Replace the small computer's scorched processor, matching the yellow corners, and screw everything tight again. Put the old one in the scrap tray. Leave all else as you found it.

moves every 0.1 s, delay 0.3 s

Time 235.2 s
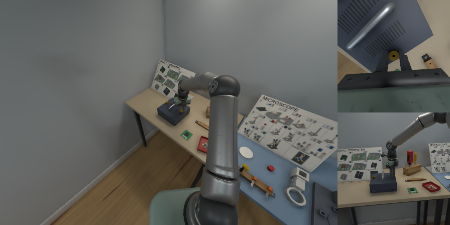C546 R523663414500600500599500512024e546559339 E495546

R501500500500558499500
R501500500500558499500
R500500500500558500500
R500500500500558499500e484499499
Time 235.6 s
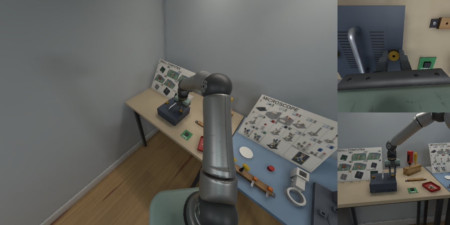C546 R523663414500600500571500430024e538557338 E495546

R500500500500558499500
R500500500500556500500
R500500501500548500500
R500500501500535500512
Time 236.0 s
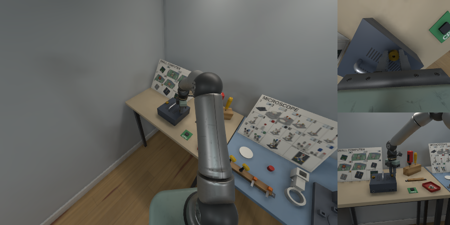C546 R524663414500600500490500400023e530556338 E495546

R500500501500506500500
R499501500500477500500
R500501500500457500500
R500500500500446500500
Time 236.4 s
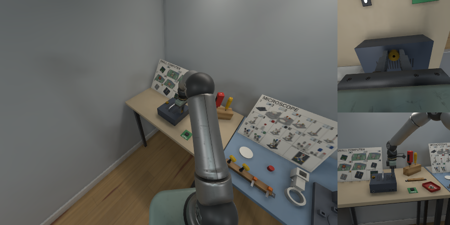C546 R524663414500600500427500431035e524556337 E495546

R500500500500442500500e520501502
R500500500500442500500
R500500500500442500500
R499500500500442500500
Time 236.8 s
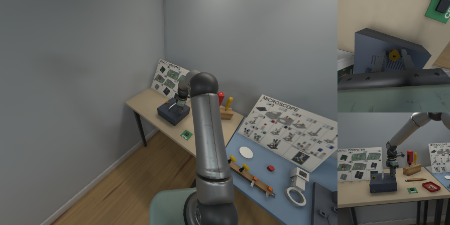C546 R523663414500600500475500403035e528556337 E495546

R500500500500442500500
R500500500500442500500e521504502
R500500500500441500500
R500500500500442500500
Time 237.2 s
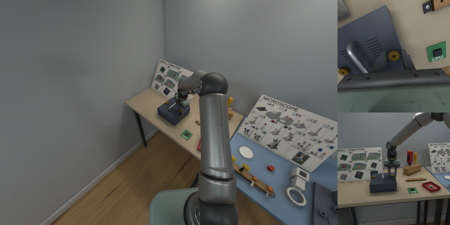C546 R523663414500600500551500414035e537557338 E495546

R500501500500442500500
R500501500500442500500
R500500500500442501500
R500500500500442500500e519509502
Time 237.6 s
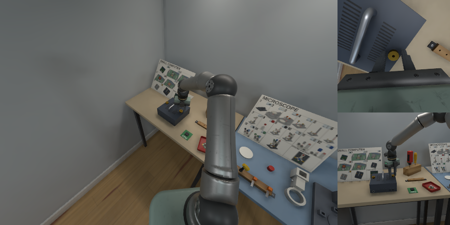C546 R523663414500600500600500497035e545559339 E495546

R500500500500442500500
R500500500500442500500
R500500500500442500500
R500500499500442500500
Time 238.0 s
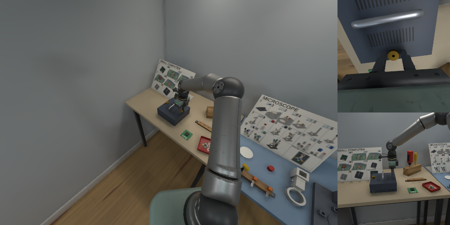C546 R524663414500600500573500568035e553562340 E495546

R500501500500442500500e517512501
R500500500500442500500
R500500500500442501500
R499500500500444501500
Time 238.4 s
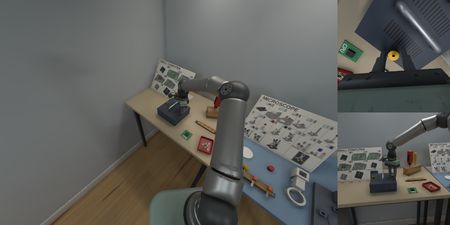C546 R523663414500600500493500600035e559566340 E495546

R500500500500452500500
R500501500500465500482e508509501
R500500500500494500500
R500500500500523500500
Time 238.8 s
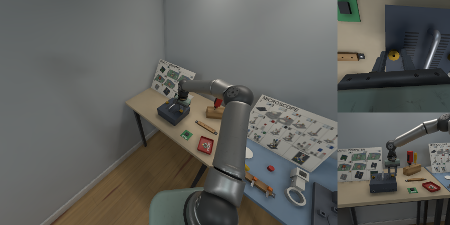C546 R523663414500600500418500558035e565572341 E495546

R500500500500543500500
R500500500500554500492e490489498
R500500500500558499500
R500500500500559500500
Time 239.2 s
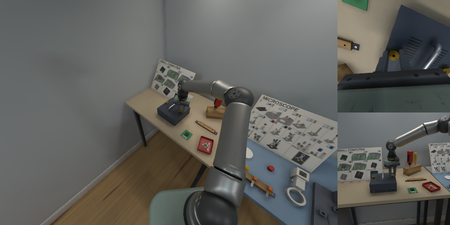C546 R523663414500600500407500537025e566573341 E495546

R500500500500559500500
R500500500499558499500e486491499
R500500500499558499500
R500500500500558500500
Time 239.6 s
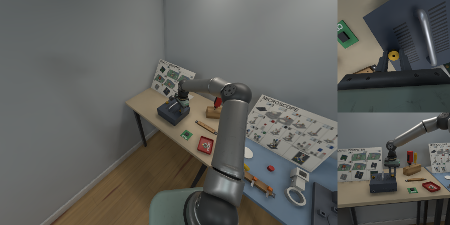C546 R523663414500600500457500590025e561567340 E495546

R500500500500558500500
R500500501499558500500
R500500501499558500500
R500500501500558500500e485494498
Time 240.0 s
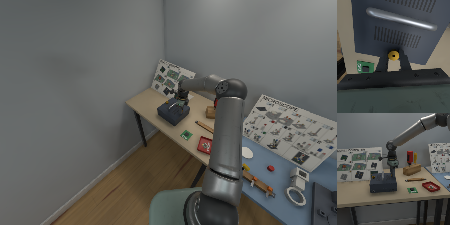C546 R523663414500600500553500585025e554563340 E495546

R501500501500558500500
R501500501500558500500
R501500501500558499500
R501500501500559499500
